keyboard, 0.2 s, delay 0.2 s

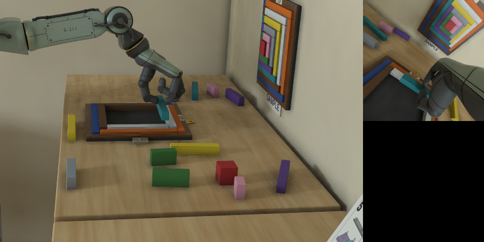R -29 488 1526, 1 100 -2, 99 -1 13, 6, tips 22 37 129, 24 70 131, 8 54 75, -13 51 67. Base. Camera 542, 1 33 94, 100 -5 0

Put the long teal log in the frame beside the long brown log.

> a45 f1 w4 k1 x6
